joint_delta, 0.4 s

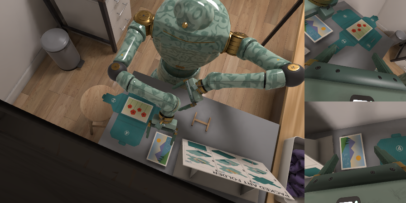R joints 110 13 -86 89 -160 104 45, 676 -14 91, 63 -2 -77, -3 -100 0, 110. L joints 147 41 -123 140 -132 30 54, 457 24 115, 36 -68 -64, -89 -46 0, 110. Torso joints 144. Base. Camera 850 -17 1075, -33 -8 -94, -26 97 1

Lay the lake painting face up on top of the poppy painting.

R530442457427524487552500 L504500499499505497498500 B500500500
